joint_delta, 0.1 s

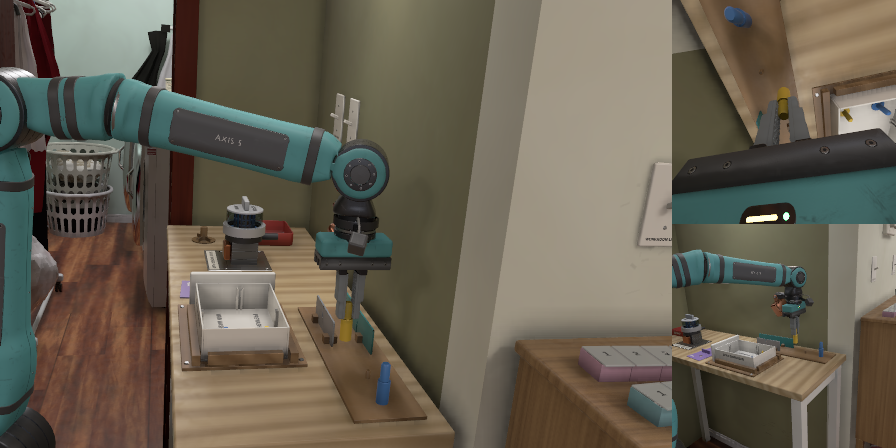R joints 40 -3 102 0 81 -107, 495 -367 104, 0 0 -100, -92 39 0, 12. Camera -148 -1137 500, 60 76 -25, 80 -60 9

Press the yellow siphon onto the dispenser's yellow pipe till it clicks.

R473443540501520527488
